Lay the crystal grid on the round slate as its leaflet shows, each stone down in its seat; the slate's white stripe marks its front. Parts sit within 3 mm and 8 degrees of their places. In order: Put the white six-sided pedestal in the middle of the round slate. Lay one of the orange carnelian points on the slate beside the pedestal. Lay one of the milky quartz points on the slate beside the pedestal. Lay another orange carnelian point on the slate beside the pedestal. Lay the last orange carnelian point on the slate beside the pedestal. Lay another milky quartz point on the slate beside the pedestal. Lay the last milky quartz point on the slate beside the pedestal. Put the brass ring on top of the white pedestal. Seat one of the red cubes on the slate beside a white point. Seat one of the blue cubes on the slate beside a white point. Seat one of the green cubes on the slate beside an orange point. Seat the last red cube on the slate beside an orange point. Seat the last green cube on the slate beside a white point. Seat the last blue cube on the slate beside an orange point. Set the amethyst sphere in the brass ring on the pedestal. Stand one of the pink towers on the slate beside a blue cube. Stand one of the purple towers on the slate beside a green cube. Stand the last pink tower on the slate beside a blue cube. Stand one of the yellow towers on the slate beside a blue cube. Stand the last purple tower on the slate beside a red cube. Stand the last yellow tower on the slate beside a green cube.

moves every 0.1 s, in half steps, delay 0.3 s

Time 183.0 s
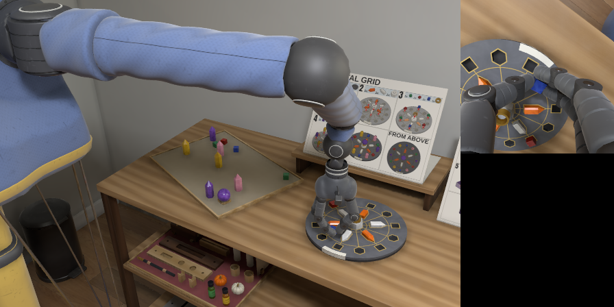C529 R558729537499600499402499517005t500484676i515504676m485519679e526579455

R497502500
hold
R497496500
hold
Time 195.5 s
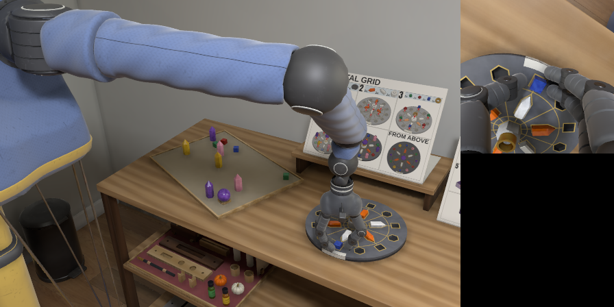C529 R560738533499600500402499522028t500473677i515520678m485526678e526582456

Rt500506498i500496498m500494498
Rt500507498i500495498m500494498
Rm500495499
Rt500497502i500504502m500502502
R497494500t500496502m500504502
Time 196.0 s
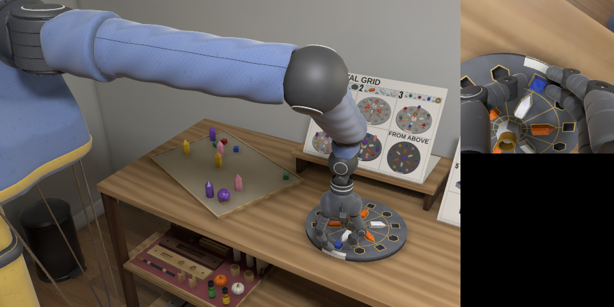C529 R560737533499600500402499522024t500475676i515521677m485523677e526582456

R498486499
R497476500
R493458510i500501500
R485444524t500497500i500503500m500502500
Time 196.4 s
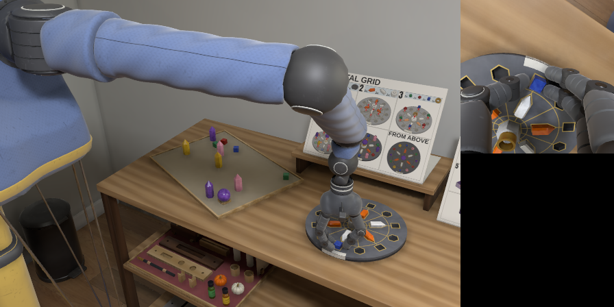C529 R560737533499600500402499522023t500476676i515521678m485522678e526582456

R471436546
R460438565t500498500
R454442583500502500500e518486543
R448450591e521488553
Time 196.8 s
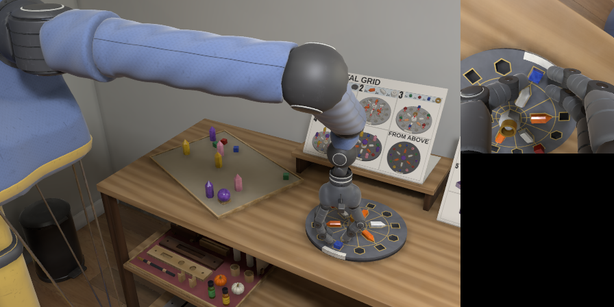C529 R559729535500600500402500522026t500475677i515524678m485524678e525580453

R446458594498502499500e525492568
R444464596498504499500
R445470598500504500500
R443478597500504500500
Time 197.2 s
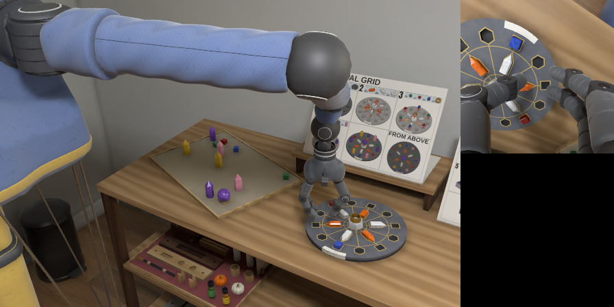C529 R550718552500600501403500523030t500473677i515526678m485525678e528577460

R442486599500506500500e519504591
R444490600e518504597
R445494601502504501500e514506602
R445500598500506500500e510512597
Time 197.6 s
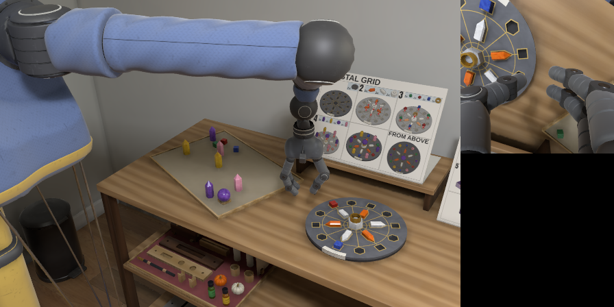C529 R539712572501600500403501526030t500473677i515526678m485525678e533576476

R445496601500506500500e506514599
R444500600500506500500e502516601
R444498600e498512603
R444496600501504498500e494512602
